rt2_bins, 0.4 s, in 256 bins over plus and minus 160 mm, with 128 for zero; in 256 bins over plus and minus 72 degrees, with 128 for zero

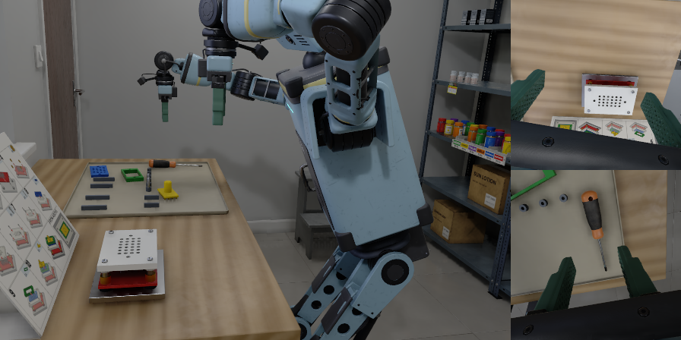R 566 -500 199, -1 0 -100, 18 -98 -1, 49. L 331 277 338, 0 0 -100, 0 100 0, 110. Base. Camera 288 1273 491, -4 -96 -26, -100 3 5

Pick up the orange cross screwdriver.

0 127 126 98 128 128 128 141 128 128 128 128 128 128 0 128 128 128
